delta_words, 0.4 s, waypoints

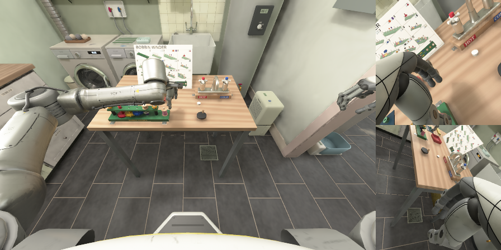R 614 308 359, 0 100 0, -82 0 57, 29, tips 15 28 134, 25 73 135, 7 73 135, -11 43 71. L -80 399 519, 0 100 2, -14 2 -99, 64, tips 12 -11 134, 25 -90 135, 7 -91 135, -11 -43 71. Base. Head 0 48. Camera 511, 0 75 67, 100 0 0

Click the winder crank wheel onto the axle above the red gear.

R right 0 tipaway 0 open 1t500499500m500500500r500500500 L right 157 down 51 near 5 tipnear 1 ccw 24 close 1t500500500i500500500m500500500r500500500 B500500500 E500500
